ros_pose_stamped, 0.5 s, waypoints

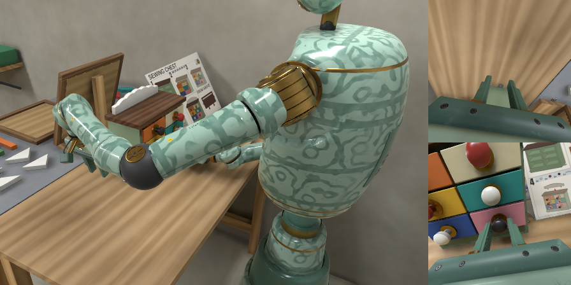R 488 -22 65, 99 8 -10, 8 -100 0, 33. L 520 338 144, 2 -26 -97, 100 8 0, 35. Base. Camera -162 887 716, 43 -76 -49, -86 -51 5
right_pose: {position: {x: 0.4881, y: -0.0220, z: 0.0652}, orientation: {x: -0.742, y: -0.029, z: -0.669, w: 0.028}}
right_gripper: {position: 0.0329}
left_pose: {position: {x: 0.5200, y: 0.3375, z: 0.1442}, orientation: {x: 0.673, y: 0.728, z: -0.088, w: 0.096}}
left_gripper: {position: 0.0354}
base: {forward: 0.0000, left: 0.0000, turn_left: 0.000}

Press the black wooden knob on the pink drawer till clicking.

right_pose: {position: {x: 0.4903, y: -0.0218, z: 0.0651}, orientation: {x: -0.741, y: -0.030, z: -0.670, w: 0.028}}
right_gripper: {position: 0.0447}
left_pose: {position: {x: 0.5205, y: 0.3375, z: 0.1440}, orientation: {x: 0.673, y: 0.728, z: -0.088, w: 0.095}}
